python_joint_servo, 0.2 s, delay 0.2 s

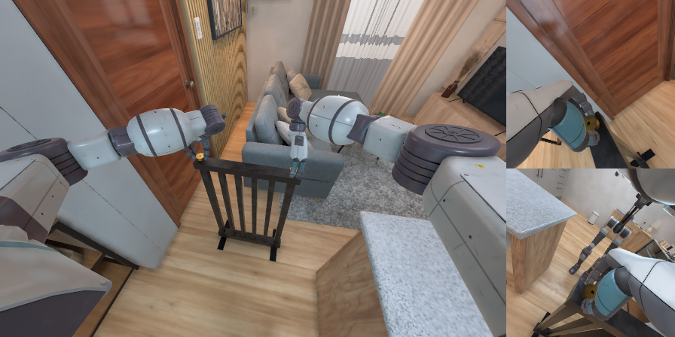R joints 105 6 -100 53 114 -107 -142, 736 30 915, -1 1 -100, -98 -19 1, 31, tips 22 32 153, 30 83 154, 5 83 154. L joints 78 60 -66 102 45 -111 127, 671 476 914, 1 -1 -100, 6 -100 1, 31, tips 21 -32 153, 29 -84 154, 5 -82 154. Torso joints 491. Base. Head 20 46. Camera 185 28 1458, 65 24 -72, 34 -94 0
right.servo_j([1.826, 0.100, -1.750, 0.924, 1.990, -1.868, -2.484])
right.gripper.move(0.031)
right.move_thumb(0.022, 0.032, 0.153)
right.move_index(0.030, 0.083, 0.154)
right.move_middle(0.005, 0.083, 0.154)
left.servo_j([1.365, 1.044, -1.150, 1.772, 0.779, -1.945, 2.218])
left.gripper.move(0.031)
left.move_thumb(0.021, -0.032, 0.153)
left.move_index(0.029, -0.084, 0.154)
left.move_middle(0.005, -0.082, 0.154)
torso.move(0.491)
base.move(0.000, 0.000, 0.000)
head.move(0.350, 0.803)

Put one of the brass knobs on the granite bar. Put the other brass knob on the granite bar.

right.servo_j([1.834, 0.102, -1.745, 0.932, 1.985, -1.877, -2.472])
right.gripper.move(0.016)
right.move_thumb(0.025, 0.063, 0.143)
right.move_index(0.029, 0.062, 0.148)
right.move_middle(0.006, 0.075, 0.152)
left.servo_j([1.374, 1.042, -1.146, 1.774, 0.781, -1.964, 2.209])
left.gripper.move(0.016)
left.move_thumb(0.025, -0.069, 0.139)
left.move_index(0.029, -0.058, 0.145)
left.move_middle(0.006, -0.069, 0.149)
